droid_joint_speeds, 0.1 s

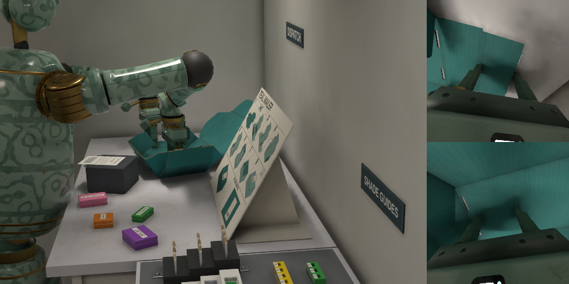R joints 112 30 -119 105 -107 77 -108, 476 -138 15, 0 0 -100, 39 92 0, 70. L joints 90 22 -88 71 116 -101 58, 582 119 15, -2 -5 -100, 38 92 -6, 70. Torso joints 270. Base. Camera -696 -1597 610, 65 71 -27, 73 -68 -3

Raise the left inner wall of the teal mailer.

[0.00, 0.01, 0.00, 0.00, 0.00, 0.00, 0.00, 0.36, 0.00, -0.02, 0.00, -0.01, 0.00, 0.00, 0.01, 0.36, 0.000, 0.000, 0.000, 0.00]
